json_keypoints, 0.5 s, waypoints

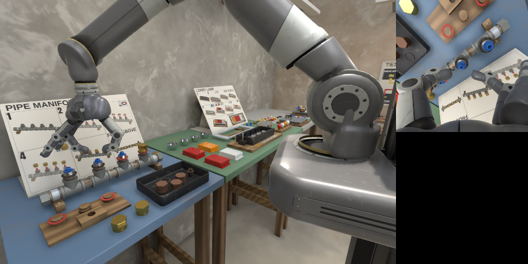R 665 142 975, 0 0 -100, 84 55 0, 39, tips 0 -33 158, 30 125 157, 0 30 160, -30 125 157. Base. Camera 119 510 1199, 45 -85 -27, -88 -47 -1
{"arm": {"points": [664.4, 141.6, 1094.6, 640.0, 125.6, 974.5, 689.7, 157.9, 974.8], "thumb": [0.0, -32.6, 158.0], "index": [30.3, 124.6, 156.7], "middle": [0.0, 29.9, 160.3], "ring": [-30.3, 125.0, 156.6]}, "base": [0.0, 0.0, 0.000]}

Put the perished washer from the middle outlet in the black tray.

{"arm": {"points": [664.8, 142.4, 1052.3, 640.3, 126.6, 932.2, 689.7, 158.7, 932.3], "thumb": [0.0, -32.5, 158.1], "index": [30.3, 124.7, 156.7], "middle": [0.0, 30.0, 160.2], "ring": [-30.3, 124.3, 156.4]}, "base": [0.1, 0.0, 0.000]}
